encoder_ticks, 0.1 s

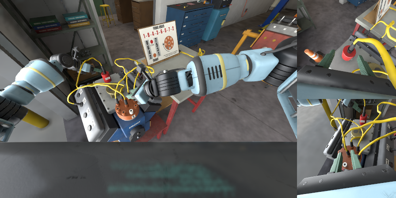R joints 111 24 -108 118 47 -33 56, 422 81 1062, 34 70 -62, 90 -43 1, 26. L joints 79 44 -63 58 84 -45 -20, 709 373 997, 66 -30 -69, -42 -91 -1, 70. Torso joints 499. Base. Head 0 52. Camera 114 0 1416, 62 0 -79, 0 -100 0
3308,2319,818,3389,2586,1667,2688,26,2948,2545,1330,2710,3009,1536,1819,70,499,0,0,2048,2048,2639

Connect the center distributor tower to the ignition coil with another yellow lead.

3379,2336,829,3412,2658,1676,2677,26,2946,2574,1347,2711,3039,1517,1780,70,499,0,0,2048,2048,2639
